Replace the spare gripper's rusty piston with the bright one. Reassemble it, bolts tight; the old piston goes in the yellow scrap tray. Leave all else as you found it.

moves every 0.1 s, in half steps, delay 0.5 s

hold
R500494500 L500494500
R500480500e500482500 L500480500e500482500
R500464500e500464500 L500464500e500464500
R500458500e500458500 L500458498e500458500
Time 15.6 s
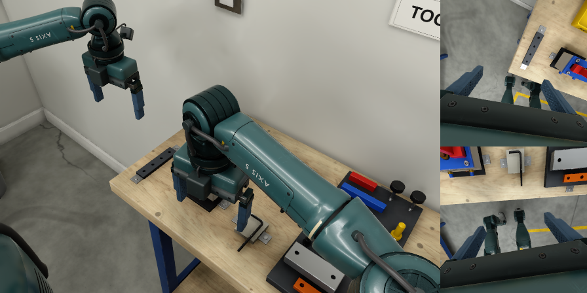C544 R497638346500600501586500449110e544594287 L445636417501600500586499448110e374598397

R500464500e500462500 L500464500e500462500
R500476500e500470500 L500476500e500472500
R500490500 L500490500
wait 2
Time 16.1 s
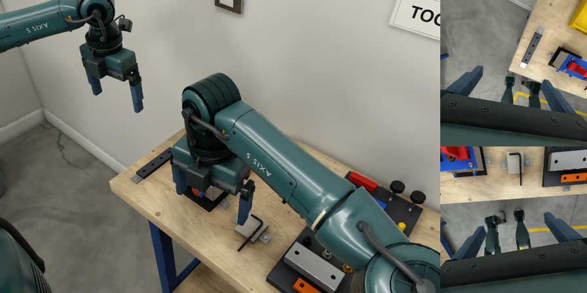C544 R497633346500600501586500449110e544590287 L445632417501600500586499448110e374594397

hold
hold
B505503493
B516508477
B528514460
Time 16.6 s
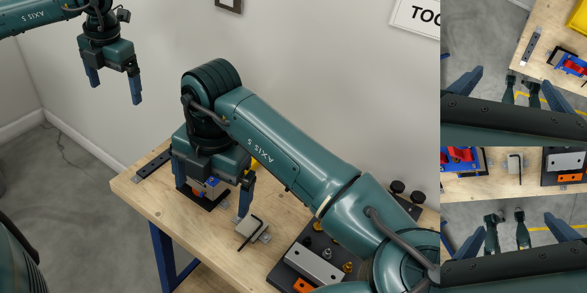C544 R497628346500600501586500449110e544584287 L445626417501600500586499448110e374588397

B534517452
B532516456
B521511470
B508504489
hold
hold
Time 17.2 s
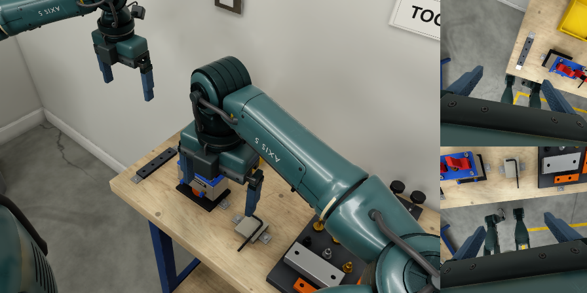C544 R501628348501600501582500443110e544584286 L455626422501600501582499443110e382588406

hold
hold
hold
R512494496504496504460 L504500488500500500460
R530488493508492510460 L509502474500500500460
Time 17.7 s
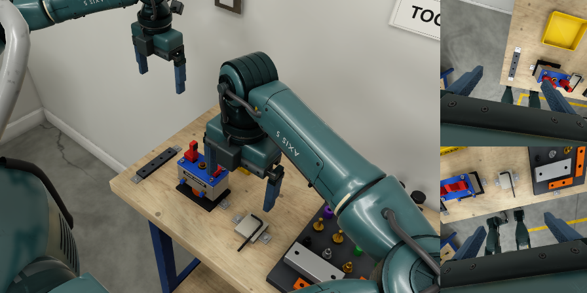C544 R508628351500600501577500436110e545584285 L469626429501600500576500435110e395588420

R556478488513488519460 L518504451500500500460
R579468483519482527460 L525506431500500500460
R589462477521478531460 L529506417500500500460
R593460477521478533460 L531506409500500500460
R591460479519478533460 L531508407500500502460
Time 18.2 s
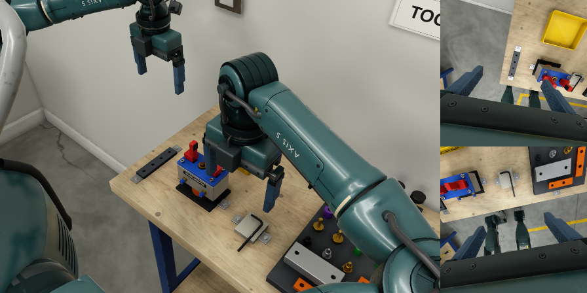C544 R508628351500600501577501436110e546584284 L468626428501600500577499436110e395588419

R583464479517478531462 L533508407500500502461
R561472484511484522500 L533508407
R536482489506490512500e500494506 L531506409
R516492497502494504500 L529506417
L525506425e543490478
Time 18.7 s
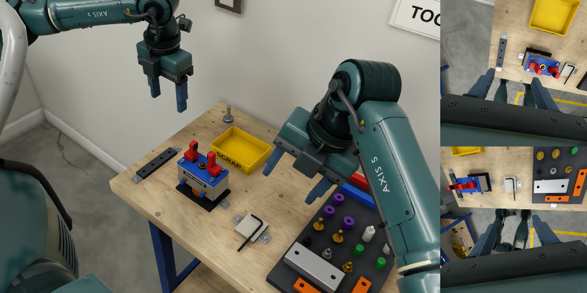C544 R530618346473595515583531453063e548591266 L475628408501600501577500436064e402588418

R500500500500500500500 L518504445
L511502466
L507502486
hold
L500500500
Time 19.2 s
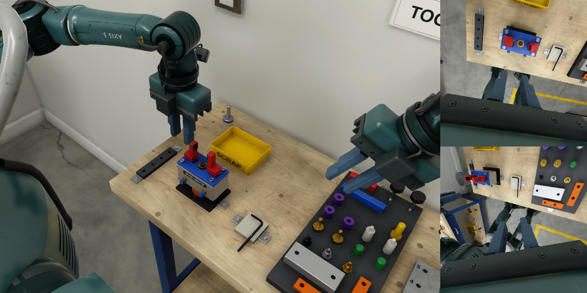C544 R545612342453587519580550467025e548592265 L484630383500600501577501436025e416587413

hold
L500502500
R500504502 L508510496
R500508502 L518522489
L535540475
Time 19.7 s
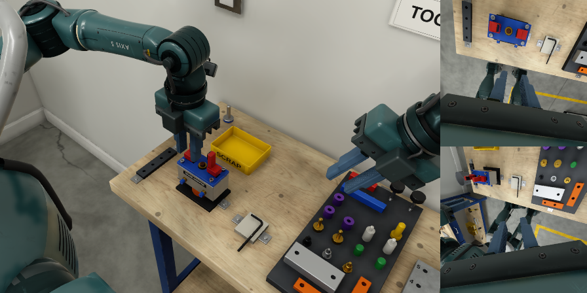C544 R545612342453587519580550467025e548592265 L487631374500600500577500436025e421586410

R500502500 L549558466
L556570460
L560574458
L560578458
L555580462
L549578466
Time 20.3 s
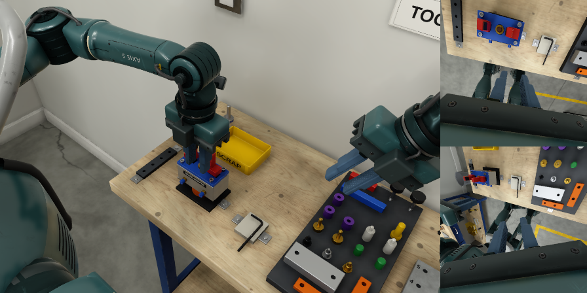C544 R545613343453587519580550468025e548592265 L491636371500600500577500436025e426588408

L543574472
L531556479
L518534489
L506516496
hold
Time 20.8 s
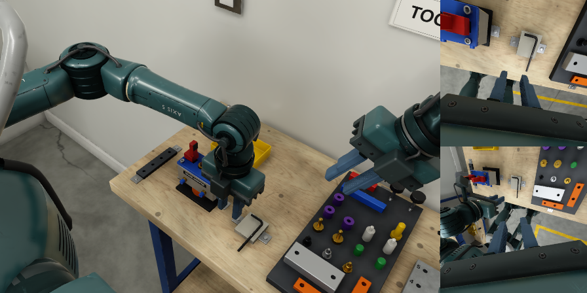C544 R545613343454587519580550467025e548592265 L509659359499600500577501436025e441599396

L500500500
hold
L502502500
L504512498
L504526496
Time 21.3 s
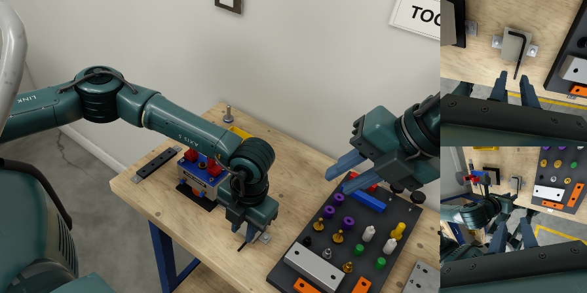C544 R545613343453587519580550468025e548592265 L514670355500600500577500436025e447606388

L506534496
L504538496
L502534496
L500526500
L500514500
hold
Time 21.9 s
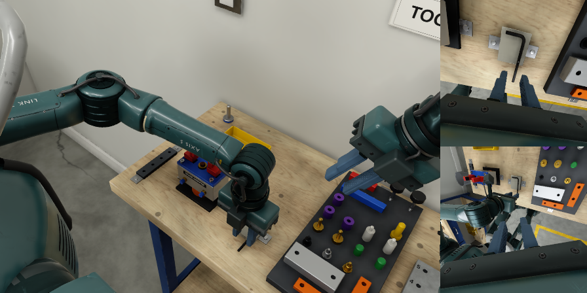C544 R545613343453587519580550468025e548592265 L515673355500600500577500436025e448608387

hold
L500498500500500500475
hold
L500500500
hold
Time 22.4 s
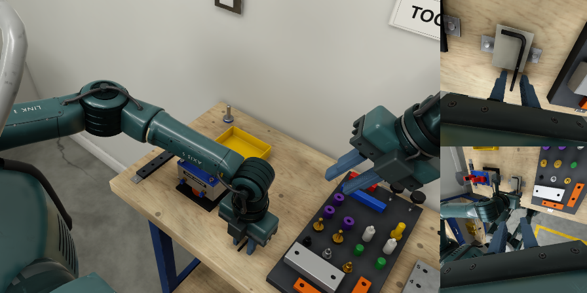C544 R545613343453587519580550467025e548592265 L516680355500600500577500436025e448612385

hold
hold
hold
hold
L500486500
L500470500500502498500
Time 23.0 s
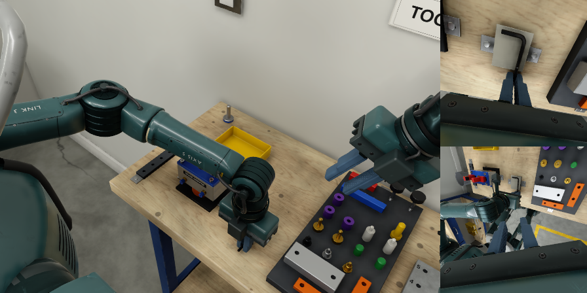C544 R545613343453587519580550468025e548592265 L516680355500600500577500436005e448612385

L502456502506512492500
L504446504515524487500
L508436506521538477500
L510432504525548467500
L510432504523552463500
L510432502521554461500
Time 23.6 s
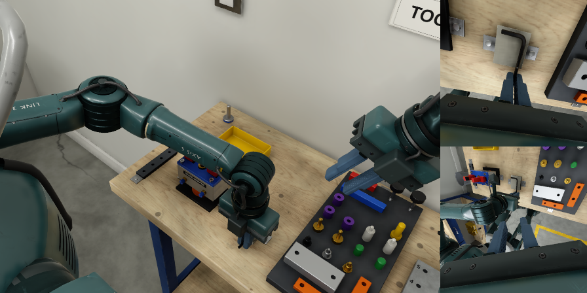C544 R545613343453587519580550468025e548592265 L516676354501600501575499434004e448610386

L508432500516554459500
L502434498512554458500
L494438500506552456500
L488438498502552456500
L478440497496554456500
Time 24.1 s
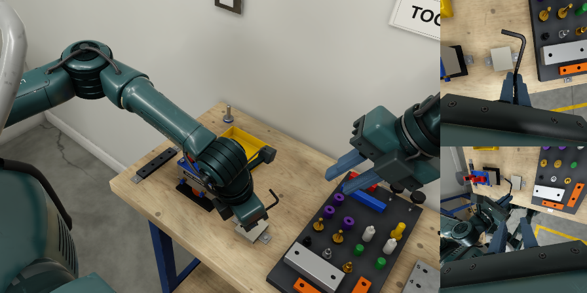C544 R545613343453586519580550468025e548592265 L518660356529595514547499412004e443597393

L470444497492552458500
L470456499491542466500
L478470499493530476500
L488486500495516486500
hold
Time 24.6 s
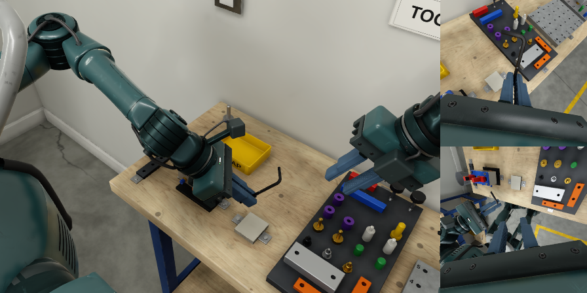C544 R545613343453586519580550468025e548592265 L517639355571570494491500400004e426591408

hold
hold
R488498506
R473496513
R451492522500502500500
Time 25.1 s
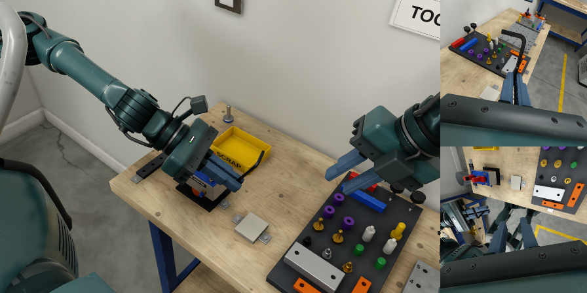C544 R545613343453587519580550468025e548592265 L511631355581549467463500407004e406595418

R431490531
R419490537498502500500
R414494539
R427510533e499494522
R443526526
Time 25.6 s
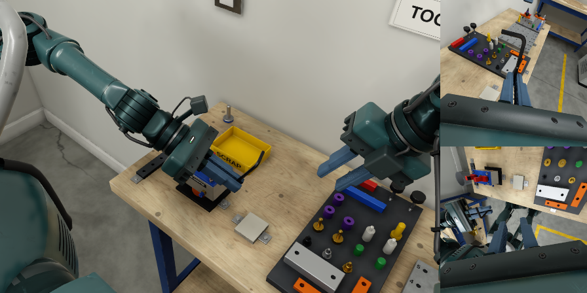C544 R542613344454587519580550468025e548592266 L511631355581550468463500407004e406595418

R459536518
R473542513
R482536507500502500500
R488526506
R494514502
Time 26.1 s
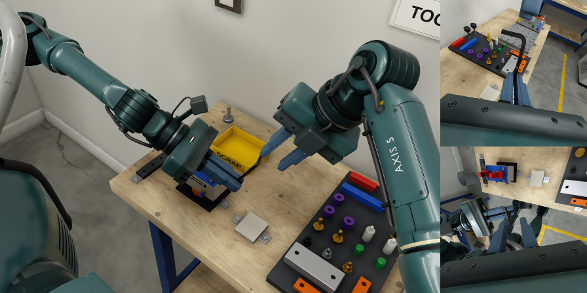C544 R520613354454587519580550466025e548591272 L511631355581550468463500407004e406595418

hold
hold
R500502500500498496500
R500506502498496494475
hold
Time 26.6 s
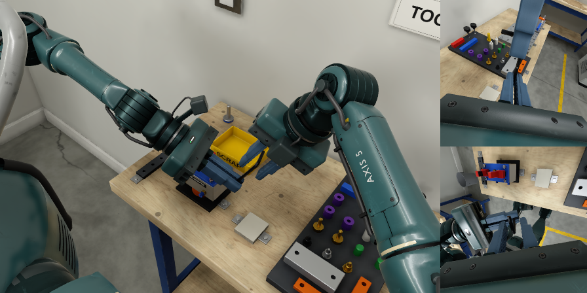C544 R513621356454587519580550465025e548594273 L511631355581550468463500407004e406595418

hold
hold
hold
hold
hold
hold
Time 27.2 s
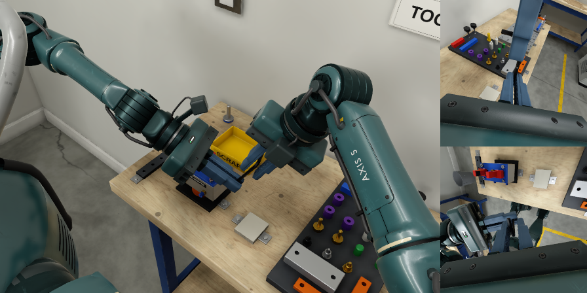C544 R513622357456588518582547467011e548594275 L511631355581550468463500407004e406595418

L498498500500500500521
hold
hold
R498500500 L500500500
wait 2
L494496502
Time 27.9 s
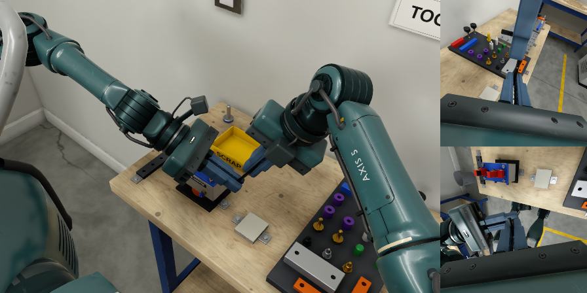C544 R513622357455588518581548467004e548594274 L511631355581549468463500407006e407595418

L482490507
L465480515
L451470520
R498500502496510500500 L441466530500498504500
R496502506486526501500 L438472544500492512500
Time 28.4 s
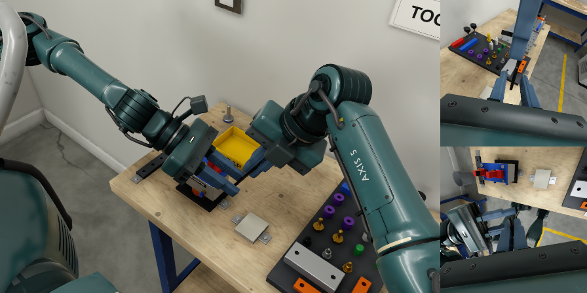C544 R513623357456588518582547467004e548594274 L511631355581550468463500407025e406595418

R492506512474550505500 L440482564499482522540
R489510518460578507500e495474520 L439492584497474532540e428454491
R487510522454594506500e493468526 L436498594495468540540
R485510523454600506500e493472526 L434500596492466542534
R485510523456604506500e491472528 L434500596489466540500
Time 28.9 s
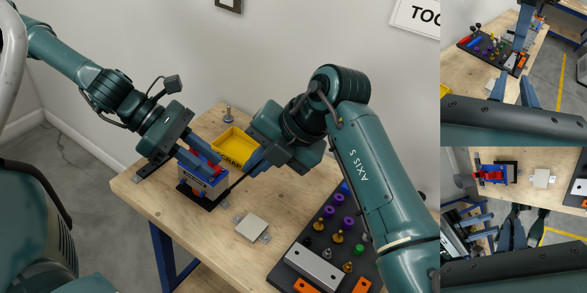C544 R513623357457588518579547460004e548594275 L498624361580551469465499406025e394589420

R485510523458604504500e489470530 L434498596485466537500
R485510521460604505500e487468530 L434498594481466537500
R485510521462606503500 L435498592479466537500
R487510522464608503500 L435496592477466535500
R487510524466608501500 L435496592475466531500
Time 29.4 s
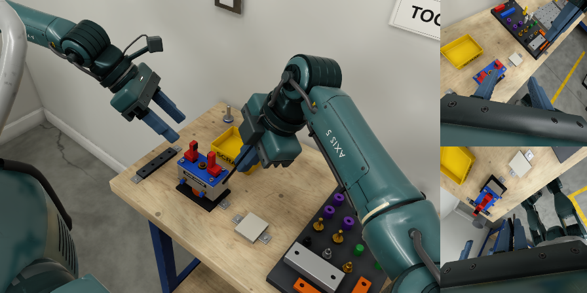C544 R509625362465592514519522404004e547588281 L481622385566574486493487401061e375579418

R485510523470608501500e479464533 L437496590471466529500e488500498
R485510521472608499500e475460531 L437496590469466527500
R485512521474610499500e473464533 L439492584469468525500
R487512522476610499500e473468531 L443494580469468521500
R487512520478610497500 L456494566473474515500
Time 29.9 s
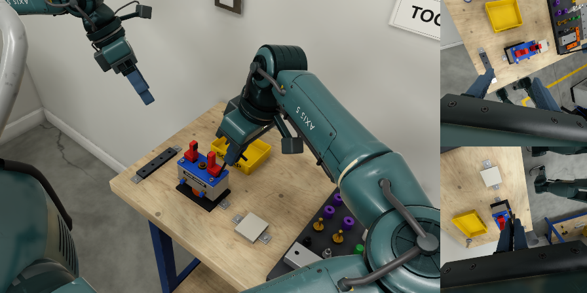C544 R505628368475596510427488433004e543579289 L463621410542589486531471409072e365580416

R487514520480610495500 L470496543482482509500
R489516520482612495500 L485498521492490506500
R489516520484612495500 L494500510
R489518520486610493500e455468536
R489518520488610492500 L500500500500500500500
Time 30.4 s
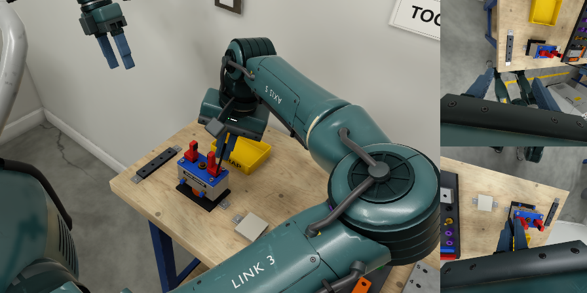C544 R501631374484598507404483522004e536569299 L447619432530591471561459433072e364581416

R491514516492596492500
R494510512496570494500
R496506508498542496500
R498504502500518498500
R500500500500504500500
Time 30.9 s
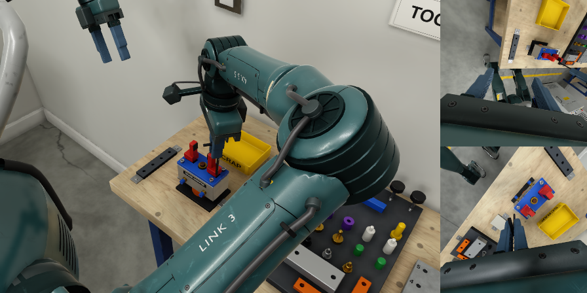C544 R498636379494600502473496596004e526561309 L443618438528590465569456442072e365581417

hold
hold
Re510510498
R500502498e528530499
Re540548499
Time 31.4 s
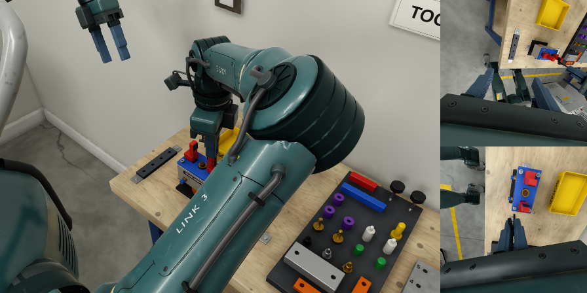C544 R496639382500600500530500596004e518557314 L443618438528589465569456442072e365581417

Re540556499
Re534558501
Re530560503
R500502500e526562505
R500502498498500500500e522564507
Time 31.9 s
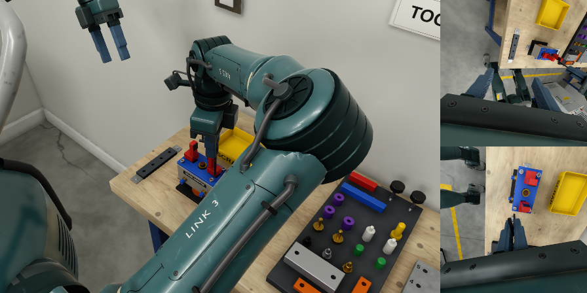C544 R496639382500600500529500596004e521560314 L443618438528589465569456442072e365581417

R500502498e516564509
Re512556504
hold
R500500500
hold
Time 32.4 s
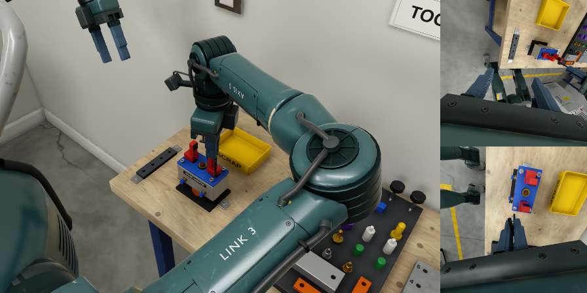C544 R496639382500600500530500595004e531577314 L443618438528589465569456442072e365581417

hold
R492506510
R483512515500498498500
R488518512500488498500
R496520504500480500500
R500520498
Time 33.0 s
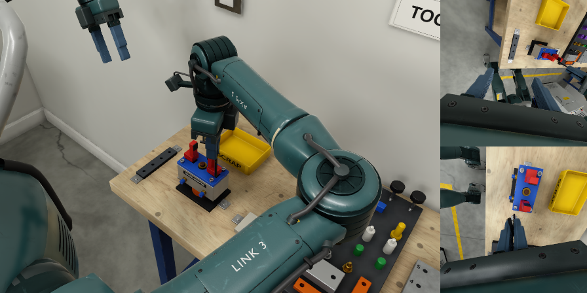C544 R497639382500600500530500595004e533587315 L443618438528589465569456442072e365581417

R500518498500496500500
R500510500
hold
hold
R500502498500452502500
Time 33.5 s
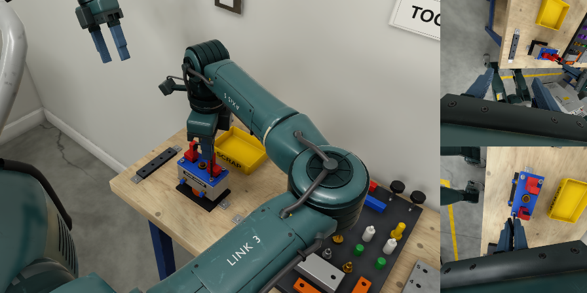C544 R494642384500600500522500598004e531589318 L443618438528589465569456442072e365581417

R500502494500404502500
R502502494502386500500
R502502494500384500500
R504502496500386502500
R506502496500386502500
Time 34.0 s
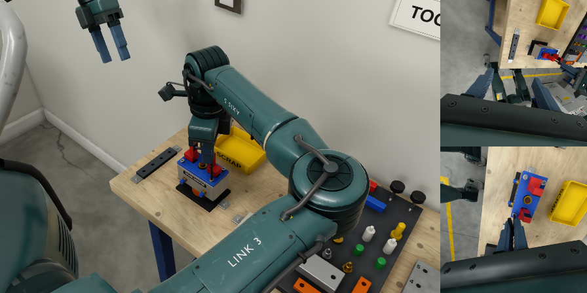C544 R494644384500600500515500599004e531590318 L443618438528589465569456442072e365581417

R506502498500386502500
R506502498500386500500
R506502500502386500500
R506502502502386502500
R506502504500386502500
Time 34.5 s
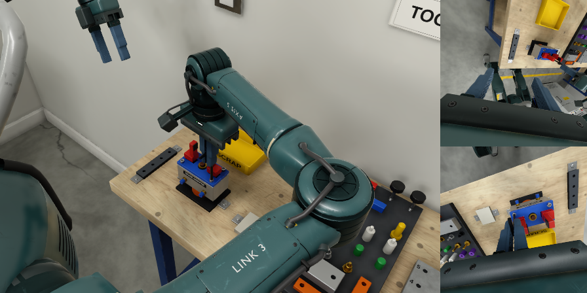C544 R495644382500600500421500561004e533592317 L443618438528589465569456442072e365581417

R504502504500386502500
R504502506500386502500
R502502506500386502500
R500502506500386502500
R498502506500386502500e498496502
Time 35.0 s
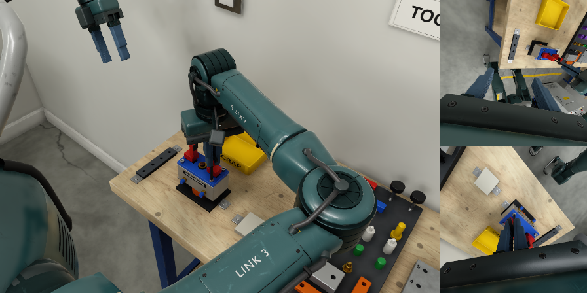C544 R497644382500600500409500458004e534594316 L443618438528589465569456442072e365581417

R498502506500386502500
R496502506500386502500
R496502506500386502500
R494502504498386502500
R494502504498386502500
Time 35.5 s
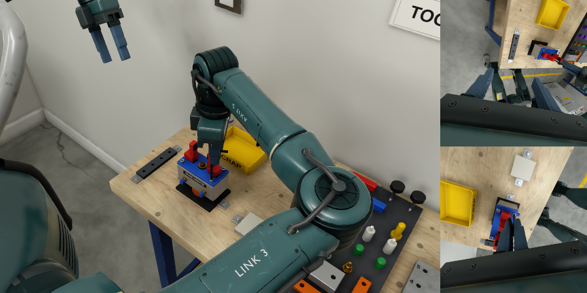C544 R498644383500600500495500400004e533596317 L443618438528589465569456442072e365581417

R492502502500386502500
R492502500500386502500
R494502500500394500500
R496494500498442500500
R500488500498498500500
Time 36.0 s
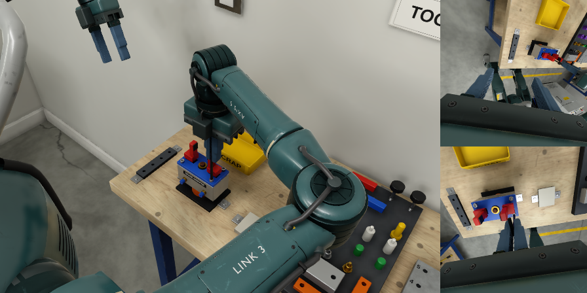C544 R497644385500600500586500449004e532596318 L443618438528589465569456442072e365581417

R502488500500554500500
R506494498500596500500
R508498498500610500500
R506500498500612498500
R504500496500614498500
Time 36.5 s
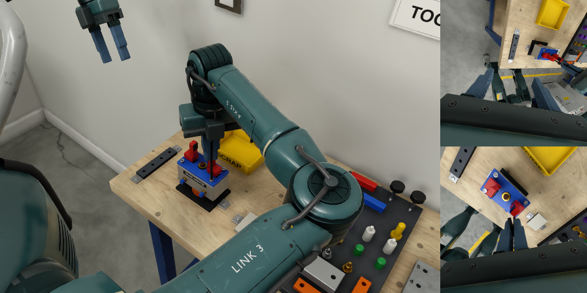C544 R495643385500600500597500525004e531597319 L443618438528589465569456442072e365581417

R504500494500614500500
R504502494500614500500
R502502494500614498500
R500500494500614498500e504488492
R498498494500614500500
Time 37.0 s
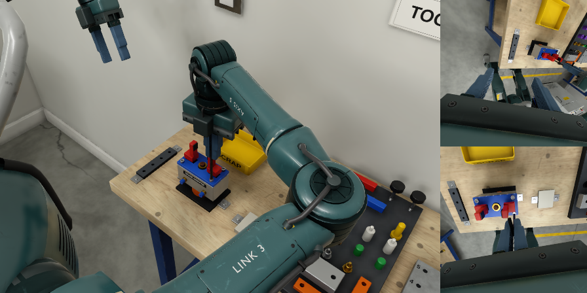C544 R497642385500600500579499438004e532595318 L443618438528589465569456442072e365581417

R498498494500614500500
R496500494500614498500
R496500496500614498500
R494500498500614500500
R494500498500614500500
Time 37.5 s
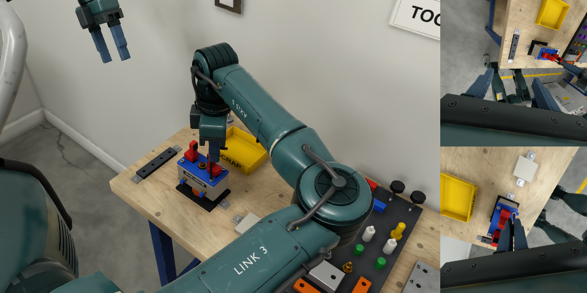C544 R497642383500600500482500402004e533594317 L443618438528589465569456442072e365581417

R494500500500614498500
R494500502500614498500
R494500502500614498500
R494500502500616500500
R494500504500614500500
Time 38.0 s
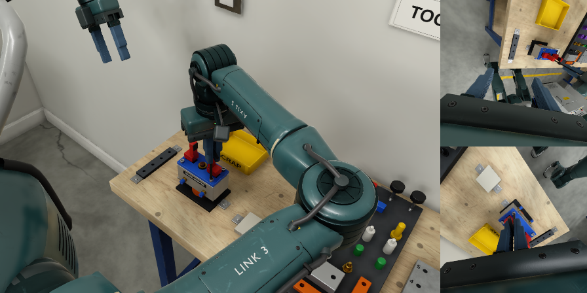C544 R496642382499600500404499471004e534593316 L443618438528589465569456442072e365581417

R496500506500614500500
R498500506500614498500
R500500506500614498500
R500502506500606500500
R500508504500566500500
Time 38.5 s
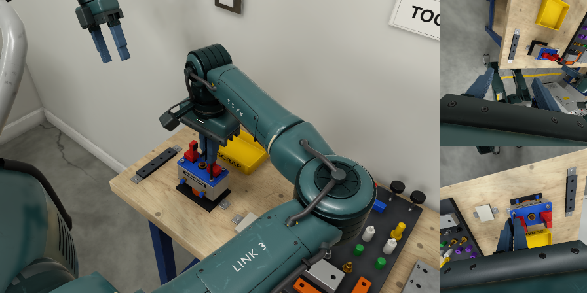C544 R495643382500600500430500572004e533591316 L443618438528589465569456442072e365581417

R500512502500524500500
R500508500
R500504500
hold
hold
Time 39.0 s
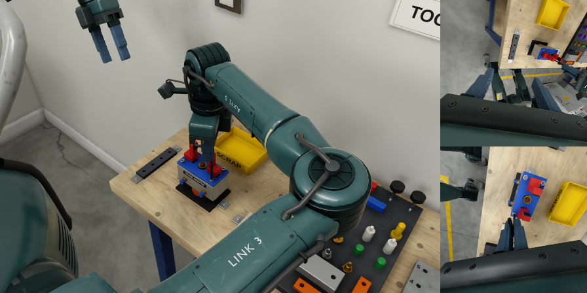C544 R494643384500600500524500597004e532589318 L443618438528589465569456442072e365581417

R500502498500450500500
R500502494500400500500
R502502494500384502500
R502502494500384502500
R504502496500384500500e504502494
R504502496500384500500
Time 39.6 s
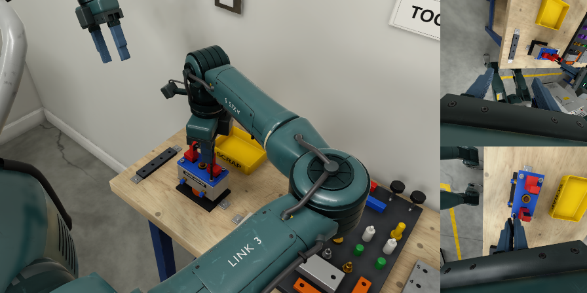C544 R494644384500600500529500596004e532590318 L443618438528589465569456442072e365581417

R506502498500384502500
R506502498500382502500
R506502500502382502500
R506502502502384502500
R506502504500384502500
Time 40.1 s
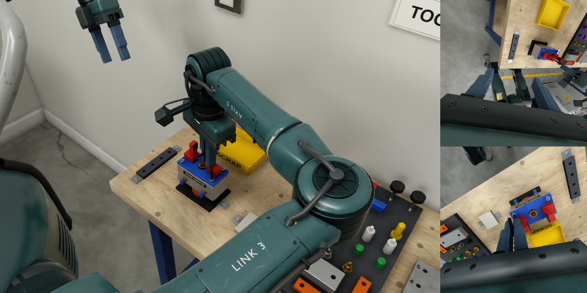C544 R495644382500600500433500574004e533591317 L443618438528589465569456442072e365581417

R504502504500382502500
R504502506502382502500
R502502506502384502500
R500502506500384502500e498498502
R500502508500382502500
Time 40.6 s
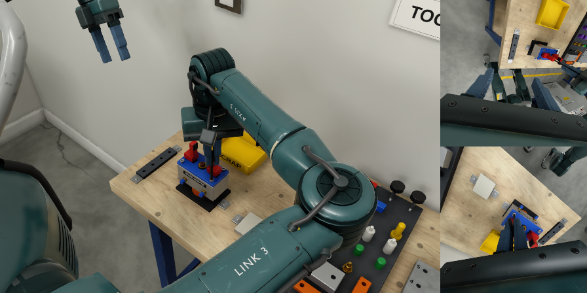C544 R496644382500600500401500484004e534593316 L443618438528589465569456442072e365581417

R498502508500382502500
R496502506500384502500
R496502506500384502500
R494502504500384502500
R494502504500382502500
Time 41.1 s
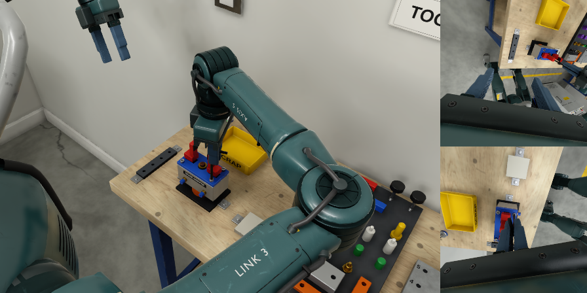C544 R498644383500600500480500402004e533594316 L443618438528589465569456442072e365581417

R492502502498384500500
R492502500498384500500
R494502500500394502500
R496494500500440502500
R500488500500498500500
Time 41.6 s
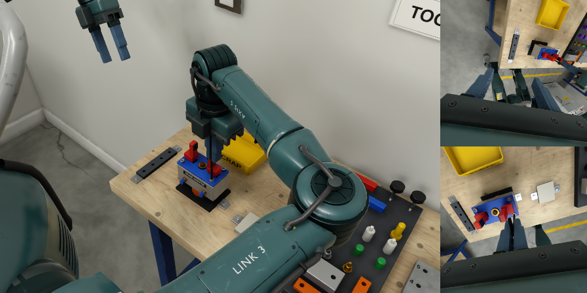C544 R497644385500600500579500439004e532596318 L443618438528589465569456442072e365581417

R502488500500554500500
R506496500500596500500
R508500498500612500500
R506500496500614500500e502492498
R504500496500614500500
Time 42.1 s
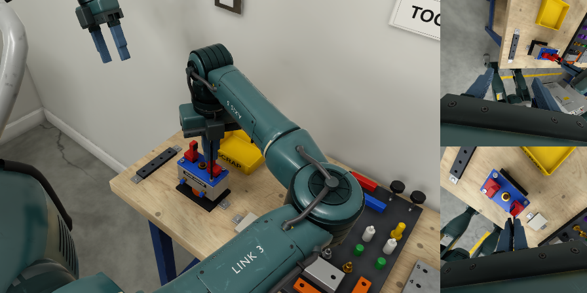C544 R495644385500600500596500526004e532596319 L443618438528589465569456442072e365582417

R504500496500614500500
R504500494500614500500
R502498494500614498500
R500500494500614498500
R498500494500614500500
